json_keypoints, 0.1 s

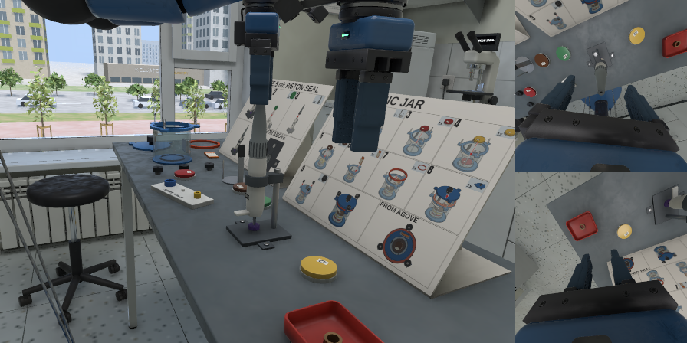R 613 -321 232, 0 0 -100, 0 100 0, 36. L 562 -86 258, 2 -1 -100, -32 -95 0, 91. Base. Camera 402 -701 304, 24 93 -27, 97 -24 5
{"right": {"points": [613.5, -321.3, 352.2, 613.3, -349.4, 232.1, 613.2, -293.0, 232.2]}, "left": {"points": [559.7, -84.3, 377.8, 544.8, -138.3, 258.0, 580.1, -32.9, 257.7]}, "base": [0.0, 0.0, 0.000]}

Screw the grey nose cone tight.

{"right": {"points": [613.3, -321.3, 352.3, 613.1, -349.3, 232.3, 613.1, -293.0, 232.4]}, "left": {"points": [553.5, -77.0, 407.1, 546.4, -134.9, 287.8, 576.0, -24.8, 287.1]}, "base": [-0.1, -0.1, 0.000]}
